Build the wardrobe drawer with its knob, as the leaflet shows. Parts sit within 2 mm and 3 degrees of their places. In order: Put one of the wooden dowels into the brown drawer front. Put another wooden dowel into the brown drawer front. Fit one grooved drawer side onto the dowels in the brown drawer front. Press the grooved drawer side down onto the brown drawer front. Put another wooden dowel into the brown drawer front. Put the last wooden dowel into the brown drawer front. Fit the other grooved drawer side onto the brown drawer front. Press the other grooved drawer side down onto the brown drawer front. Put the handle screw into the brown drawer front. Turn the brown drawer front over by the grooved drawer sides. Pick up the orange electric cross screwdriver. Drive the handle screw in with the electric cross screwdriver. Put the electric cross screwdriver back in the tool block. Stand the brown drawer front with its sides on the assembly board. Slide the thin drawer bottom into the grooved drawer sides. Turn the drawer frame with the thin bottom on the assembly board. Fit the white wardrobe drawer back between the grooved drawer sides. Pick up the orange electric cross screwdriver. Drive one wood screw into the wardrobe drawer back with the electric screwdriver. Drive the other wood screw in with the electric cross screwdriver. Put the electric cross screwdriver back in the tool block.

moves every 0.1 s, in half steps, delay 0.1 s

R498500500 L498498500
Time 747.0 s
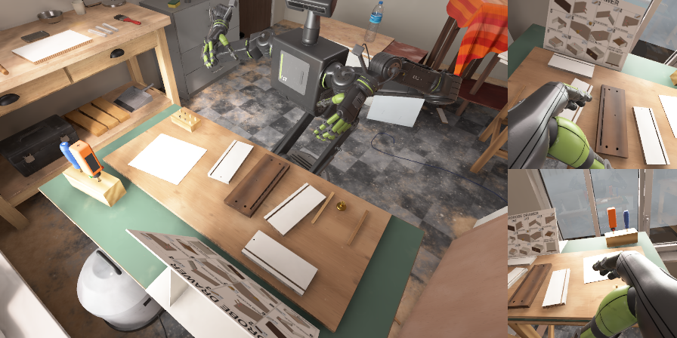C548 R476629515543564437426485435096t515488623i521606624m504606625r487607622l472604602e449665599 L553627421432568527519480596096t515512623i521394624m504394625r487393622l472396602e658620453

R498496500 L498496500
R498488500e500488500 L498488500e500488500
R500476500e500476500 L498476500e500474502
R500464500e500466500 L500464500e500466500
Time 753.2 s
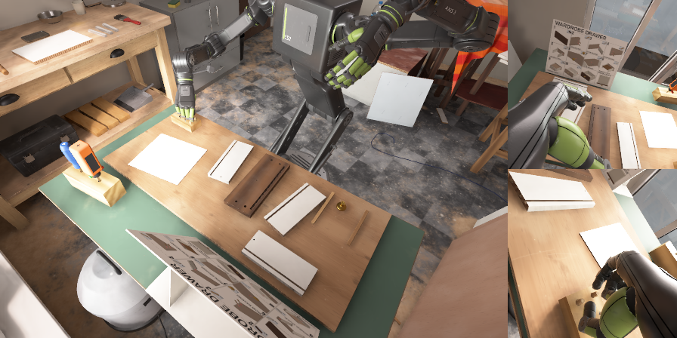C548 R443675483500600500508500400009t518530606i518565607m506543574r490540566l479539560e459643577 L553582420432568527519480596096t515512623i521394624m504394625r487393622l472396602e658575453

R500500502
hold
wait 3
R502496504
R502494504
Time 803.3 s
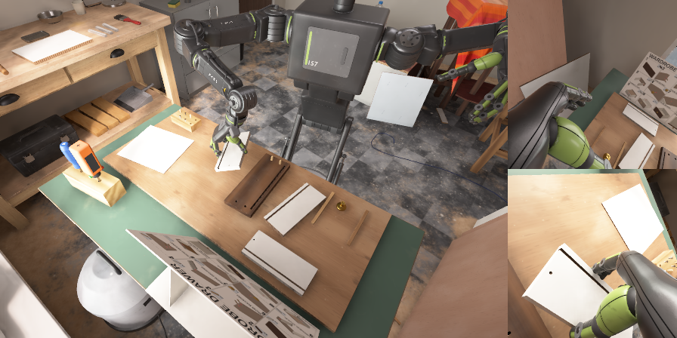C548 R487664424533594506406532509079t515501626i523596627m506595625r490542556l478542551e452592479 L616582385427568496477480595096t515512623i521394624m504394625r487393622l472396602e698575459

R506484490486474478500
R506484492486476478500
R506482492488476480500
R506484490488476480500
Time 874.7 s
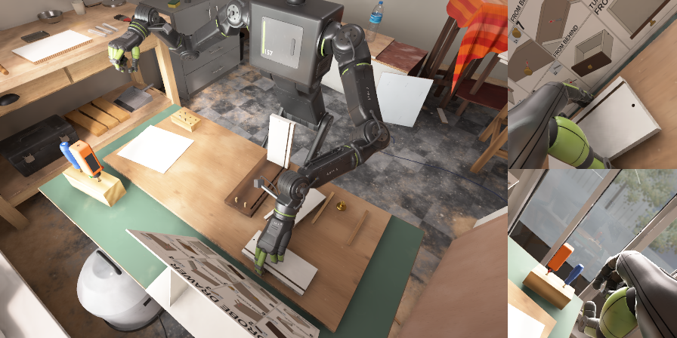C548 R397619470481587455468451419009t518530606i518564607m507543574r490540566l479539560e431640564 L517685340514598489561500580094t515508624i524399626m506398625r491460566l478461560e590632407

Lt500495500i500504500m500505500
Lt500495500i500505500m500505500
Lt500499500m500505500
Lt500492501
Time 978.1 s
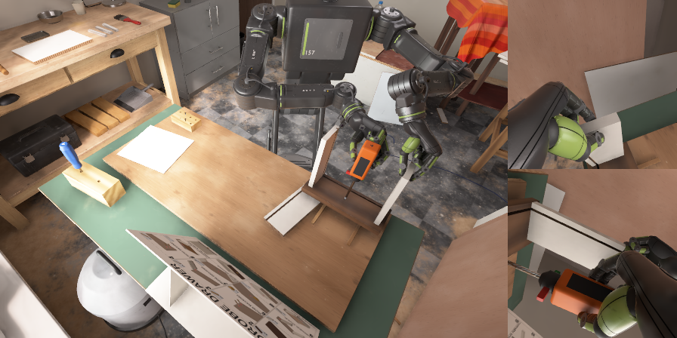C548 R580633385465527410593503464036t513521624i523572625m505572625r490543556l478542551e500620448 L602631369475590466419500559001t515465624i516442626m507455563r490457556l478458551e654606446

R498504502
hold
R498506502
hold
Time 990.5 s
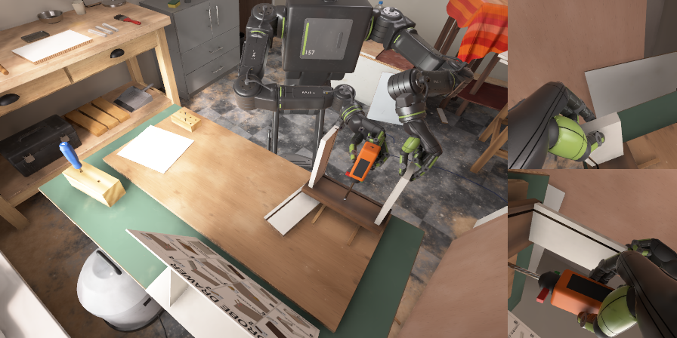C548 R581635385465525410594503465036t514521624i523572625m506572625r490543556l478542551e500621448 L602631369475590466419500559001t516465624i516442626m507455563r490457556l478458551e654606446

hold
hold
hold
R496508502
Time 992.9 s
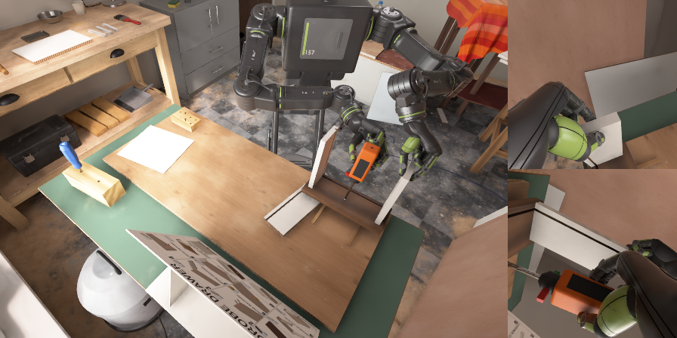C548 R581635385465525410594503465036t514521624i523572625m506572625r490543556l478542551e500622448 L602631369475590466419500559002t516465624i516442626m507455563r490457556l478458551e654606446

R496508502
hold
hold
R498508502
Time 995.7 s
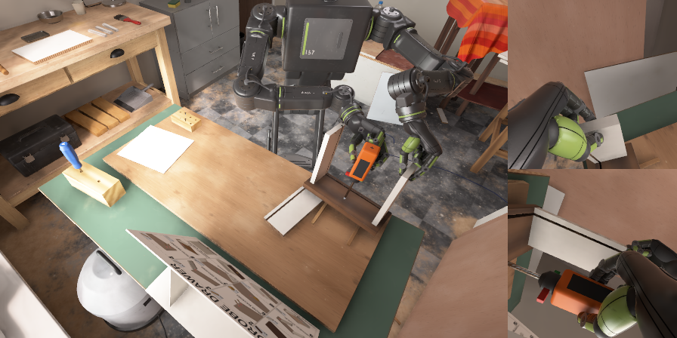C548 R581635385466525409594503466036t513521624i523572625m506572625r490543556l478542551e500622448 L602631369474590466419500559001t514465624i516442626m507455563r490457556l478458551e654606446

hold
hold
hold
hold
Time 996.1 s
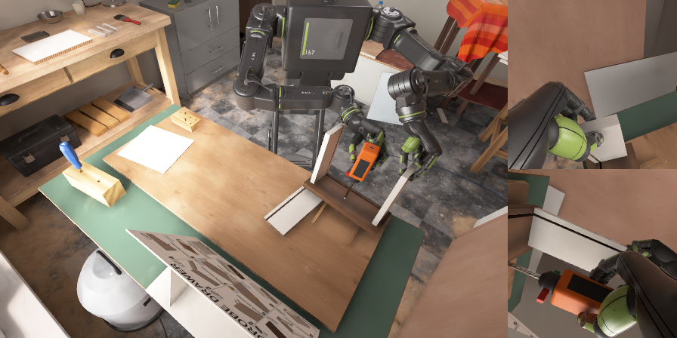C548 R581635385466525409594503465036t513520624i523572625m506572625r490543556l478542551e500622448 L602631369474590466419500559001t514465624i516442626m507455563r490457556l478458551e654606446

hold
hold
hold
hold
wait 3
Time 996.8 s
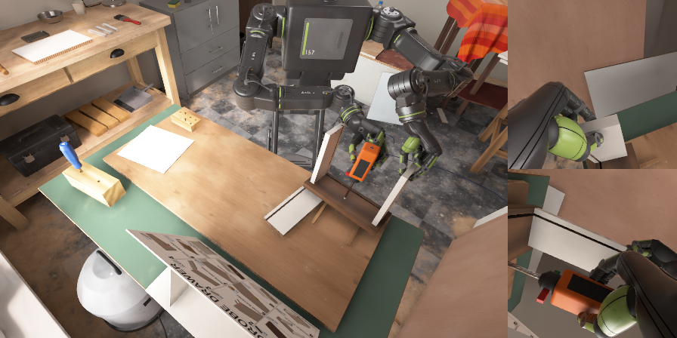C548 R581635385466525409594503465036t513520624i523572625m506572625r490543556l478542551e500622448 L602631369474590466419500559001t514465624i516442626m507455563r490457556l478458551e654606446

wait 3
Lt511461478i510542474
hold
hold
Rt513547478i498476492
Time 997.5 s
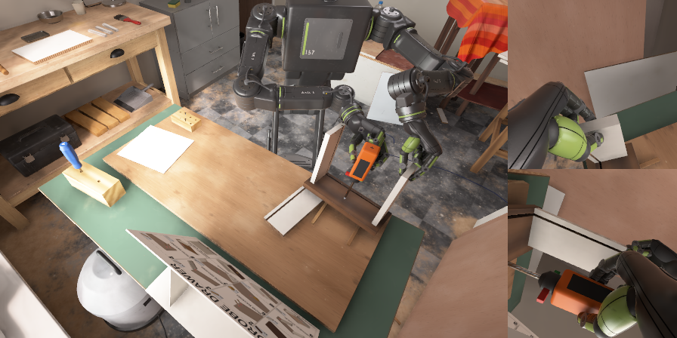C548 R581635385466525409594503465036t513520624i523572625m506571625r490543556l478542551e500622448 L602631369474590466419500559001t514465624i516442626m507455563r490457556l478458551e654606446

R496508502
R496502502
R496496502
R498490502
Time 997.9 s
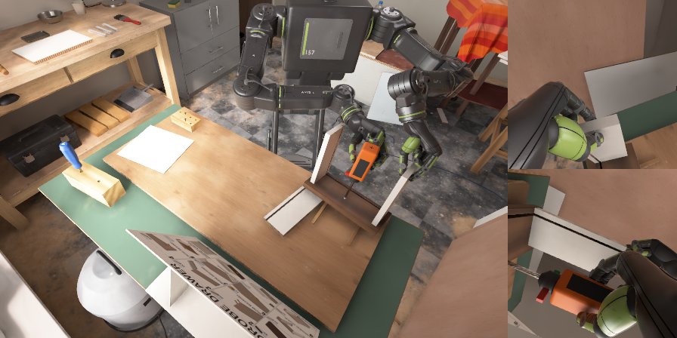C548 R580635385466526410594503465036t515520624i523571625m506571625r490543556l478542551e500621448 L602631369474590466419500559001t514465624i516442626m507455563r490457556l478458551e654606446

R500486502
R500484504
R502482504
hold
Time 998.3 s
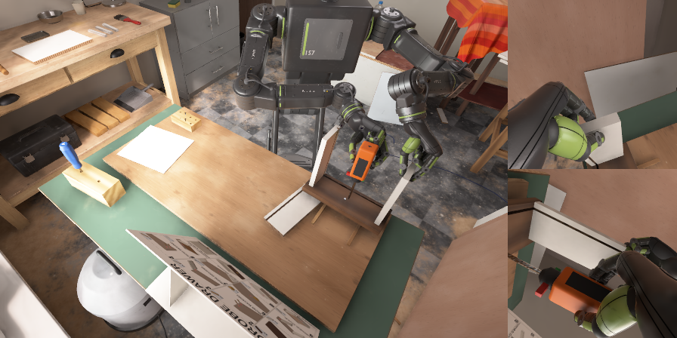C548 R580633385465526410594504465036t523520624i523573625m506569625r490543556l478542551e500620448 L602631369475590466419500559001t516465624i516442626m507455563r490457556l478458551e654606446

Rt499546479i498474492m500484494
Rt495546479
hold
Rt493546480
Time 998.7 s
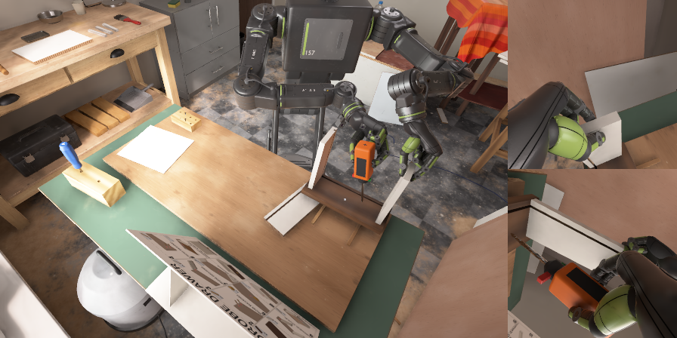C548 R581632385465526410594503465035t528521624i522573625m506568625r490543556l478542551e500620448 L602631369475590466419500559002t517465624i516442626m507455563r490457556l478458551e654606446

hold
Rt493546479
R496496504
Rt495546479m499482492
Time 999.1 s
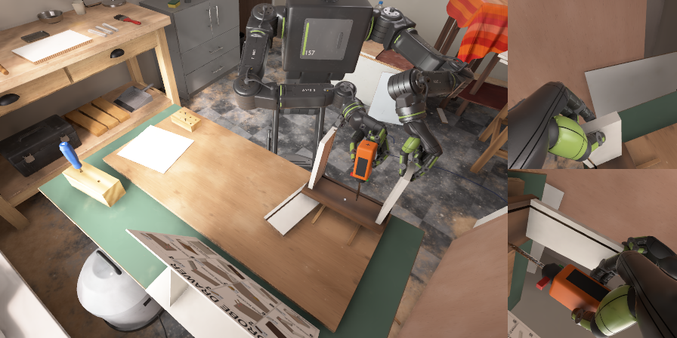C548 R581632385465526410594503465036t522521624i522573625m506570625r490543556l478542551e500620448 L602631369475590466419500559002t517465624i516442626m507455563r490457556l478458551e654606446

hold
R498496502
Rt501545480m499478491
R498488502
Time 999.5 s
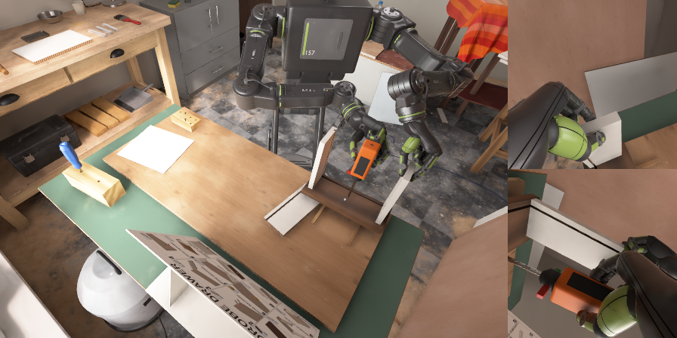C548 R580632385465526410594503465036t515522624i522573625m506572625r490543556l478542551e500620448 L602631369475590466419500559002t517465624i516442626m507455563r490457556l478458551e654606446

R498472502
R488456500500502500500e496472492
R472446496500506500500e486462492 Lt507461477i510542473
R448448489500508500500
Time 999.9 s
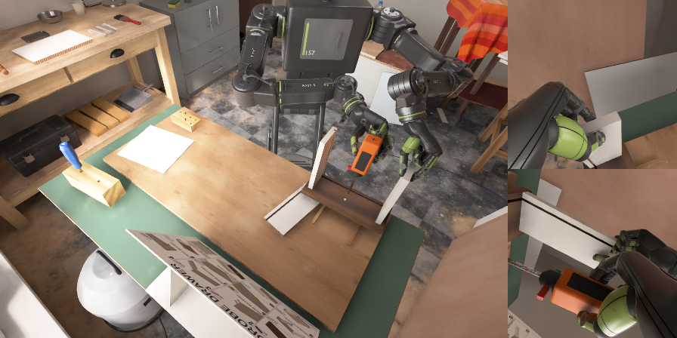C548 R578625384463526411593503463036t514521624i522573625m506572625r490543556l478542551e498615446 L602631369475590466419500559002t517465624i516442626m507455563r490457556l478458551e654606446

R424460485500510500500
R406470481502512500500
R402474479502512500500
R402474477500512500500
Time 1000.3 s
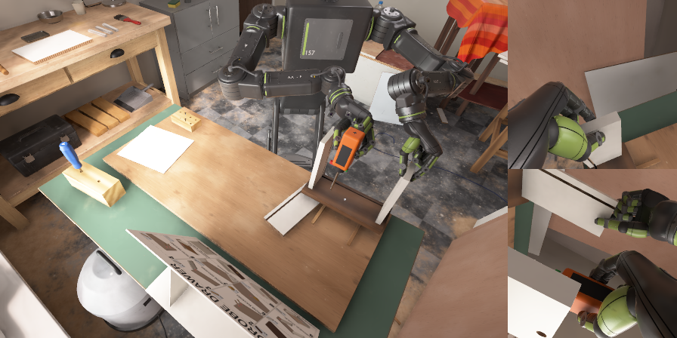C548 R561618380457527414590504457036t514521624i522573625m506572625r490543556l478542551e489612448 L602631369475590466419500559001t517465624i516442626m507455563r490457556l478458551e654606446

R402476477500514500500
R402476477500514500500e446480523
R402476479500514500500e446478525 Lt506461478
R402478483500514500500
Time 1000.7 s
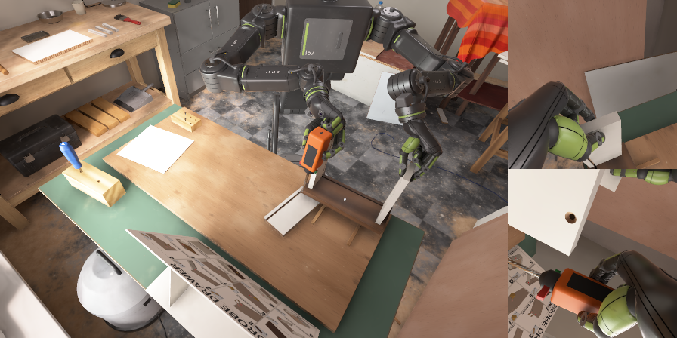C548 R537613374448527419585504447036t514521624i522573625m506572625r490543556l478542551e472607455 L602631369475590466419500559001t516465624i516442626m507455563r490457556l478458551e654606446

R402482489500514500500
R400486495500514500500
R400492503502514500500
R398494509502514500500
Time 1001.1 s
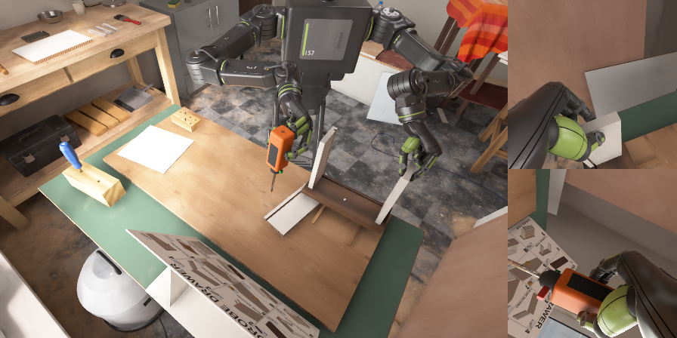C548 R514611372440528425578504438036t514521624i522573625m506572625r490543556l478542551e461606463 L602631369475590466419500559001t516465624i516442626m507455563r490457556l478458551e654606446

R400494511500514500500e451488545
R400492509500514500500
R400492509500514500500
R398496509502516500500
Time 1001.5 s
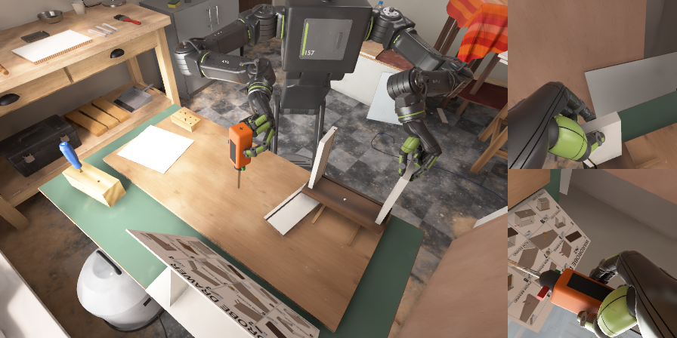C548 R494610374433528431573504431036t514521624i522573625m506572625r490543556l478542551e453604471 L602631369475590466419500559001t516465624i516442626m507455563r490457556l478458551e654606446

R400494509502514500500
R402494511500514500500
R400492511500516500500
R400494509500514500500
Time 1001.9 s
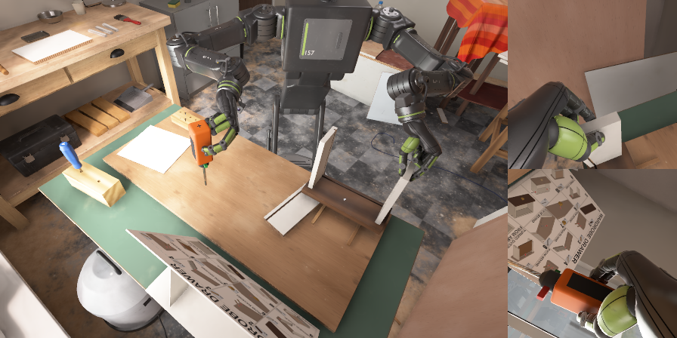C548 R471610376426529439564505424036t514521624i522573625m506572625r490543556l478542551e446603481 L602631369475590466419500559001t516465624i516442626m507455563r490457556l478458551e654606446

R402494509500514500500e482490534
R402494509502514500500i499475492e486488528
R402492509502514500500e488488524
R402494511500514502500
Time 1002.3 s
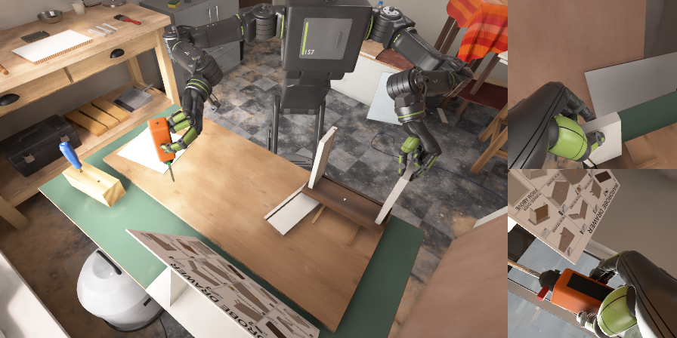C548 R448610377420530448556505417036t514521624i523573625m506572625r490543556l478542551e441601489 L602630369475590466419500559001t516465624i516442626m507455563r490457556l478458551e654606446

R402494513500514502500
R402496517500514500500
R406500525500514500500
R410506533500514500500
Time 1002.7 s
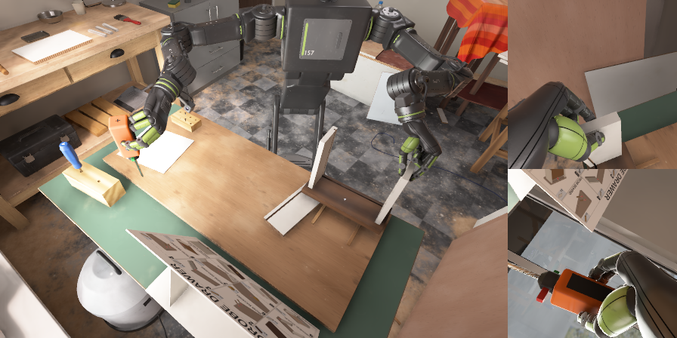C548 R423610381414530458545506411036t513521624i524573625m506572625r490543556l478542551e438600496 L602631369475590466419500559001t516465624i516442626m507455563r490457556l478458551e654606446

R412510539502514500500
R411512543502514500500
R409512543500514500500
R411514543500514500500
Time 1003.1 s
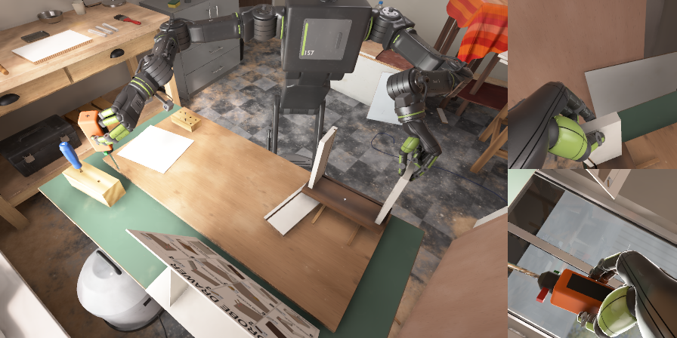C548 R402614389410530468536507407036t513521624i524572625m506572625r490543556l478542551e436599503 L602630369475590466419500559001t516465624i516442626m507455563r490457556l478458551e654606446

R411514543500514500500
R417514541500514502500
R430518537502512502500
R452522525500508500500
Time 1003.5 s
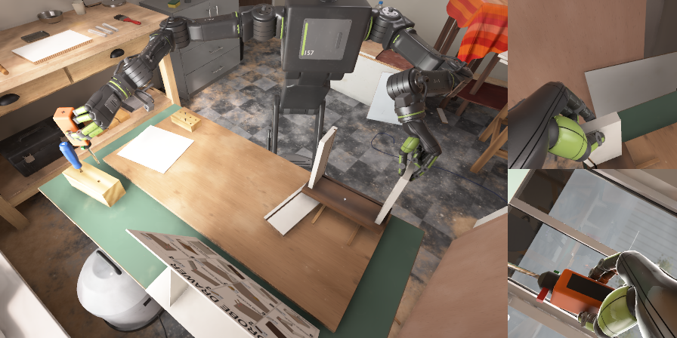C548 R385618397408530476527507404036t513521624i524572625m506572625r490543556l478542551e436599506 L602630369475590466419500559001t516465624i516442626m507455563r490457556l478458551e654606446

R474530516500504500500
R492528508
R500520504t506545480
R502508504
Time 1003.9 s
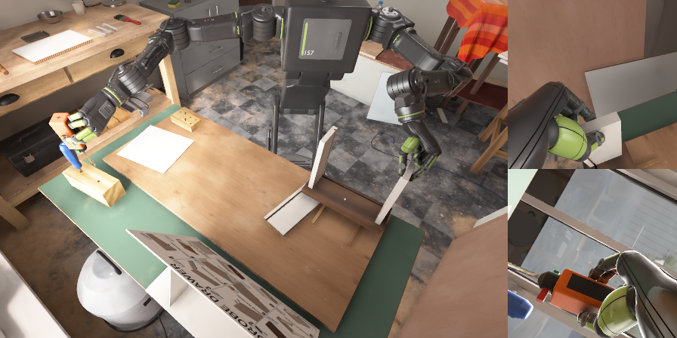C548 R379625399407530479524507403036t513521624i524572625m506572625r490543556l478542551e435600506 L602631369475590466419500559001t516465624i516442626m507455563r490457556l478458551e654606446

R504502504
hold
R504494502
hold
Lt506462478i510543472
hold
R506494502
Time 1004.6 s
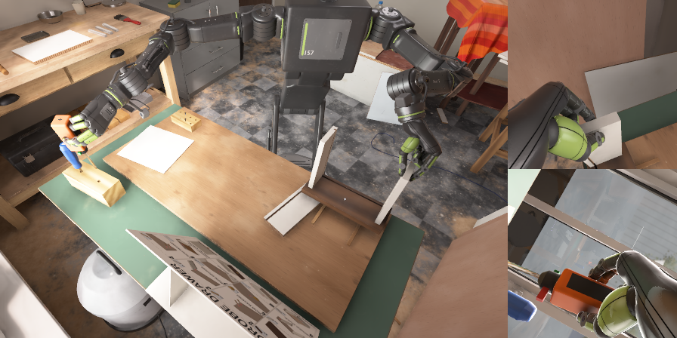C548 R379626399407530479524507403036t514521624i524573625m506572625r490543556l478542551e435601506 L602631369475590466419500559001t516465624i516442626m507455563r490457556l478458551e654606446

R508494502
hold
R504494504
hold
hold
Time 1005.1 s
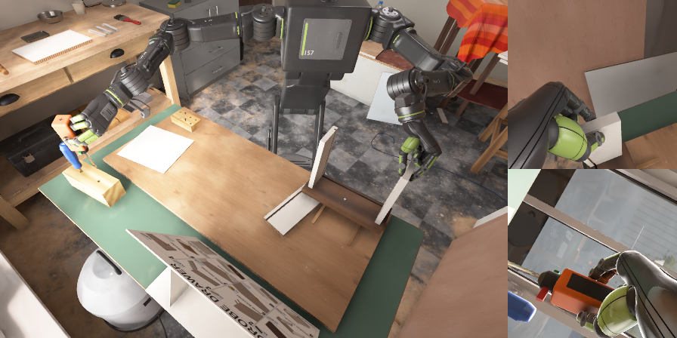C548 R380626400407530479524507403036t514521624i524573625m506572625r490543556l478542551e435601507 L602631369475590466419500559001t516465624i516442626m507455563r490457556l478458551e654606446

R504496502
R504500500496500500500
R506506498492500500500
R506512496490500500500
R508516494490500500500
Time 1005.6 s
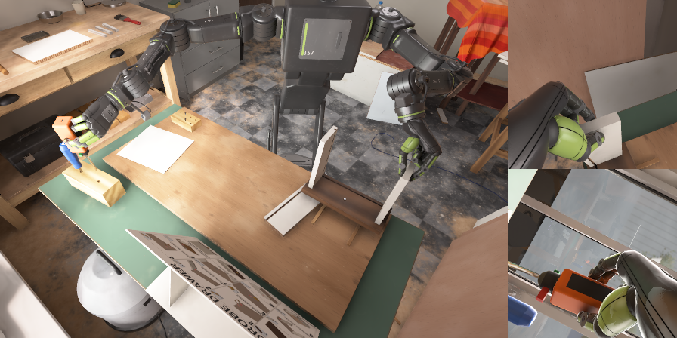C548 R380627399407530478524504403036t514521624i524573625m506572625r490543556l478542551e435601507 L602631369475590466419500559001t516465624i516442626m507455563r490457556l478458551e654606446

R508516496490500500500e502506492
R506514496492500500500e502502490
R504512498494500500500t507545480m499477490e502504490
R504510502e502510494
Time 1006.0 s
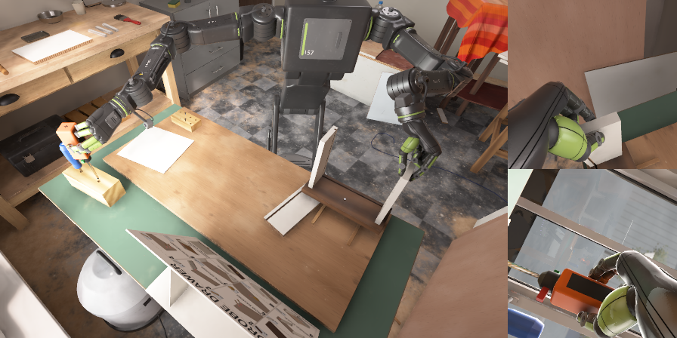C548 R381631397407529476524497403036t514521624i524573625m506572625r490543556l478542551e436602506 L602631369475590466419500559001t516465624i516442626m507455563r490457556l478458551e654606446

R504506504
R504504502
R502500502
R502500502
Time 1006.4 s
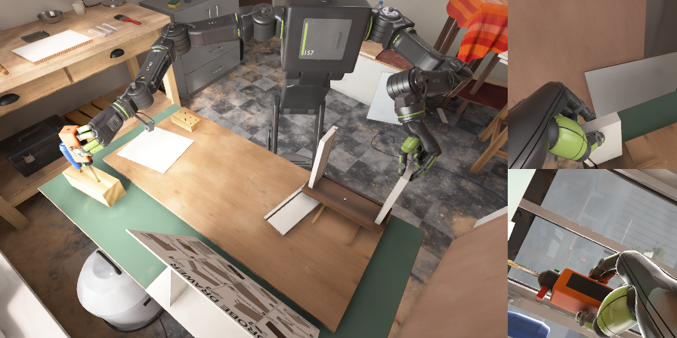C548 R381634397407528476524496403036t515521624i524572625m506572625r490543556l478542551e436604505 L602630369475590466419500559001t516465624i516442626m507455563r490457556l478458551e654606446

hold
R504496502
hold
hold
R502498502 Lt505462479
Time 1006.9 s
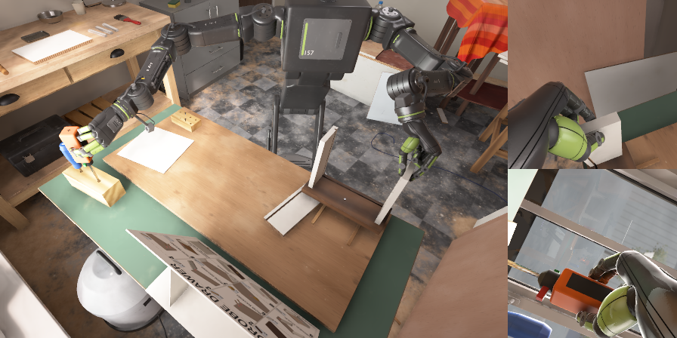C548 R381634397407529476524497403036t515521624i524572625m506572625r490543556l478542551e436604505 L602631369475590466419500559001t516465624i516442626m507455563r490457556l478458551e654606446

R502502502
R504512502
R504520502
R504526502
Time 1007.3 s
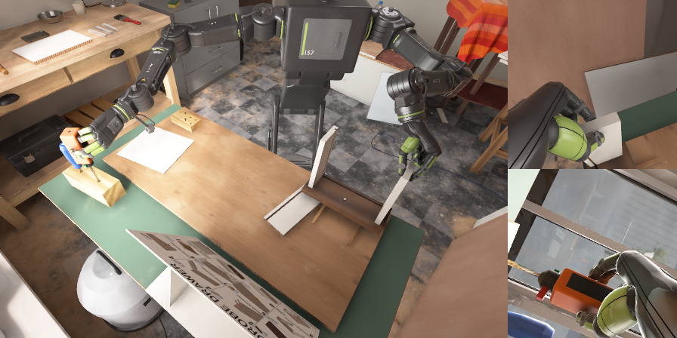C548 R381636397407529476524497403036t515521624i524572625m506572625r490543556l478542551e436605505 L602631369475590466419500559001t515465624i516442626m507455563r490457556l478458551e654606446

R504530502
R502530502
R502528502
R504522502
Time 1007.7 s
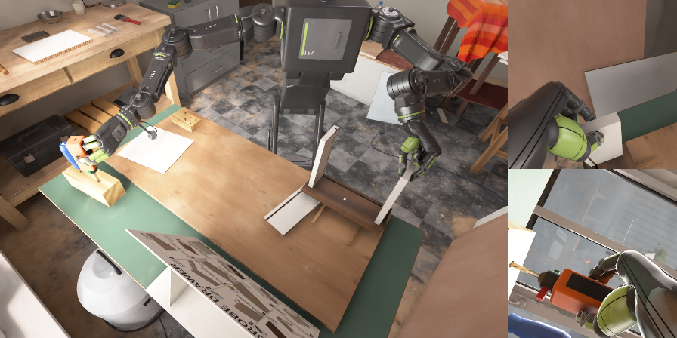C548 R381644397407528476524496403036t515521624i524572625m506572625r490543556l478542551e437608503 L602631369475590466419500559001t515465624i516442626m507455563r490457556l478458551e654606446

R504514502
R502504502
hold
hold
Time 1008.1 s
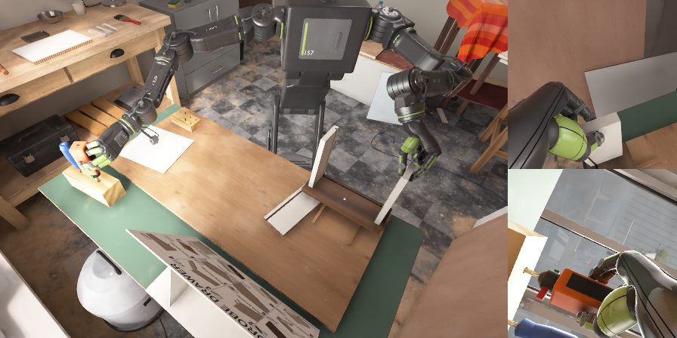C548 R381648397407528476524496403036t515521624i524572625m506572625r490543556l478542551e437609503 L602630369475590466419500559001t515465624i516442626m507455563r490457556l478458551e654606446

R504496502t503533489i498482496m500484494
Rt501510498i499495499m500495499
Rt500499500i500501500m500501500
R502494502t500497500i500504500m499503500
Rt500495499i500505500m499505500
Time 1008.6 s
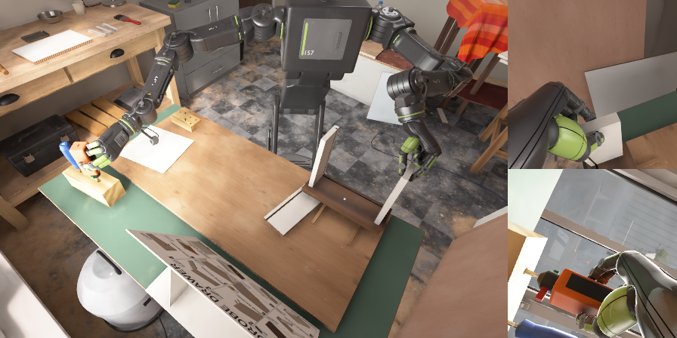C548 R381648397407528476524496403040t515518624i524574625m506573626r490543556l478542551e438610502 L602631369475590466419500559001t515465624i516442626m507455563r490457556l478458551e654606446

Rt500488499i500513500m500514500r500499502l500499501
Rt500491500i500508500m500509500r500498506l501498505
Rt500496501i500503500m501504500r500499505l500498504
Rt500502501r500499503l501498504
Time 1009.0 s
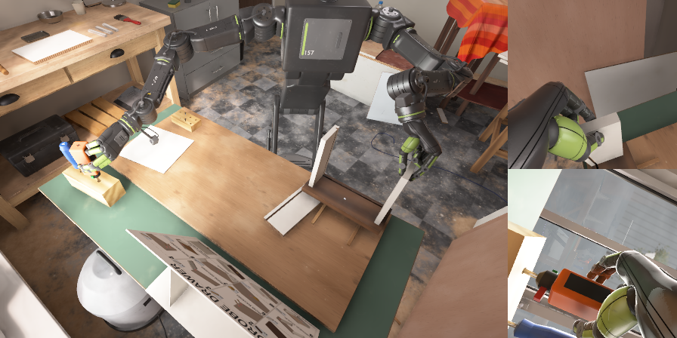C548 R381648397407528476524496403061t515508624i524584625m506584626r490541561l478540555e438610502 L602631369475590466419500559001t515465624i516442626m507455563r490457556l478458551e654606446

Rt500503500r500498503l500499505
Rr500498504
R508494504r500499503
R516492506
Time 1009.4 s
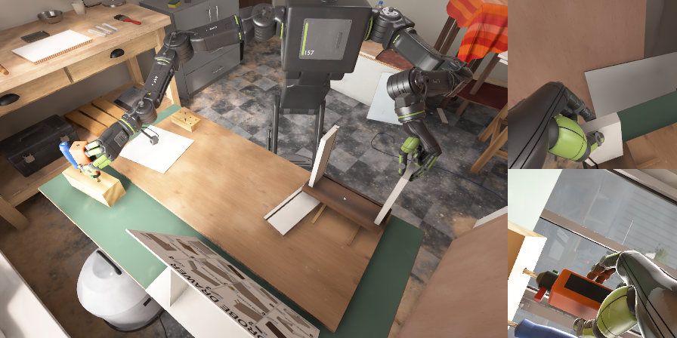C548 R381648397407528476524496403057t515511624i524583626m506583626r490539564l478539559e438610502 L602631369475590466419500559001t515465624i516442626m507455563r490457556l478458551e654606446

R528490510r500501501
R538486510r500501501
R544484513
R546482513
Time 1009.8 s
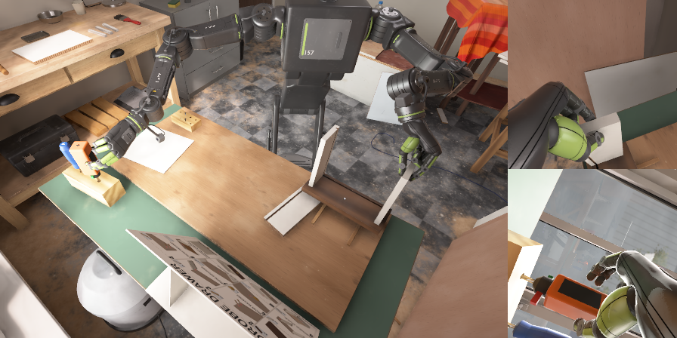C548 R387646399407528476524496403057t515511624i524583626m506583626r490540565l478539560e437608505 L602631369475590466419500559001t515465623i516442626m507455563r490457556l478458551e654606446

R548482513l501500500
R542484513
R532488508
R520492506
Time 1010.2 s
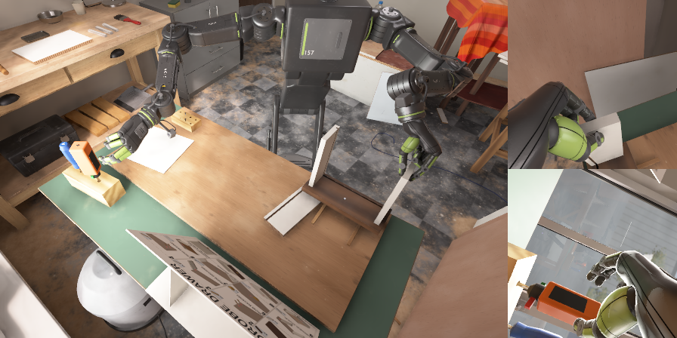C548 R397643401407528476524496403057t515511624i524583626m506583626r490540566l479539560e435605509 L602631369475590466419500559001t515465623i516442626m507455563r490457556l478458551e654606446

R510494504
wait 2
Rt501500500
Rt519505501i500511499m500505501r500500502
Rt543531493i501527495m500521501r499501521l500499507
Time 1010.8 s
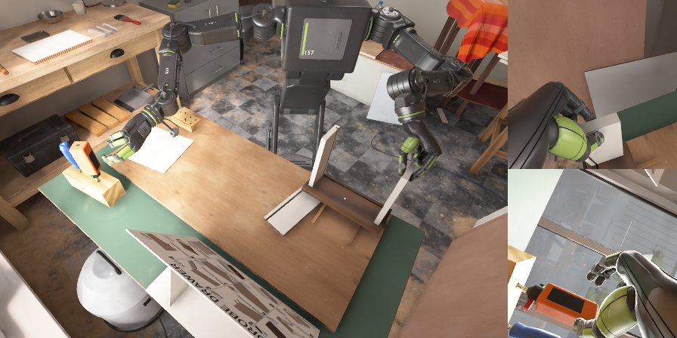C548 R398643401407528476524496403057t515511624i524583626m506583626r490540566l479539560e435605509 L602631369475590466419500559001t515465623i516442626m507455563r490457556l478458551e654606446

Rt553555477i502546483m499546494r496531550l495510532
Rt534570460i502544478m498558480r491583543l486545543
Rt497567456i501529481m498547476r493601508l478575523
Rt486542470r497568486l484572494
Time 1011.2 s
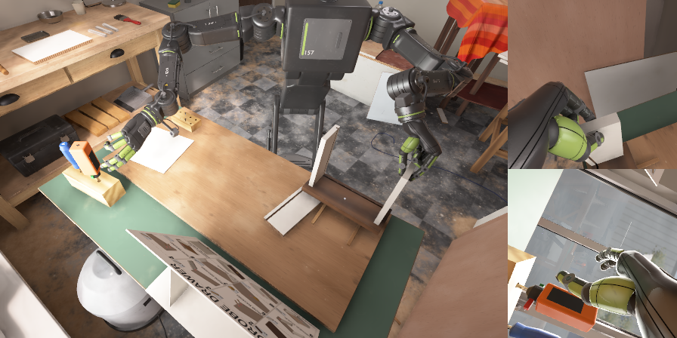C548 R398643401407529476524496403052t573561604i526627611m506628621r486571617l475549593e435605509 L602631369475590466419500559001t515465623i516442626m507455563r490457556l478458551e654606446

Rt487518487m499506494r501520489l490537485
Rt495503498i499492506m500496503r501502498l498511491
Rt501498502i498470512m500476514r501489506l501497502
Rt504495504i497451507m500452514r502468510l506482509 Lt507462479
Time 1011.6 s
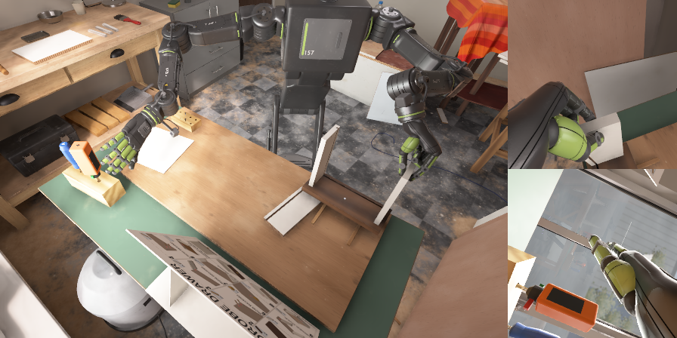C548 R398643401407529476524496403027t559602575i526637603m504650605r483636605l456618590e435605509 L602631369475590466419500559001t515465623i516442626m507455563r490457556l478458551e654606446

Rt505494504i498454496m500444503r503451504l509463507
Rt504496502i499474493m500461495r503458497l508461500
Rt502498502r502474491l506471493
Rt501499501i500497498m500493496
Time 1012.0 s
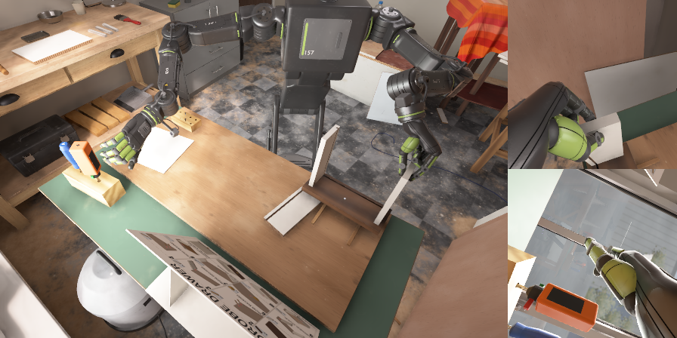C548 R398643401407528476524496403000t563597579i523584607m504591615r486589612l466582598e435605509 L602631369475590466419500559001t515465623i516442626m507455563r490457556l478458551e654606446

Rr500496497l501495496
R502498502498500500500
R504500506496504498500
R508502508492508498500
